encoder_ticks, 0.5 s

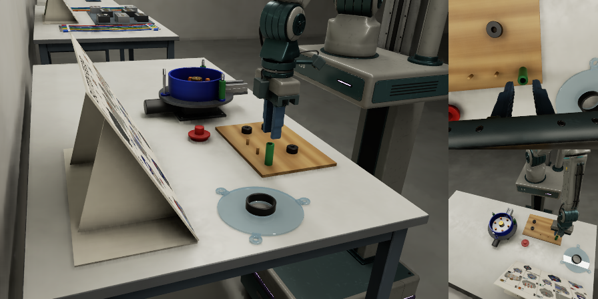R joints -39 41 -7 112 9 28 28, 453 259 91, 0 0 -100, 4 100 0, 27. Torso joints 612. Base. Camera 897 981 431, -38 -82 -42, -92 40 4
1608,2511,1973,3320,2153,2370,2366,27,612,0,0,2048

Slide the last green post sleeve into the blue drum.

1613,2559,1981,3317,2158,2319,2363,27,612,0,0,2048
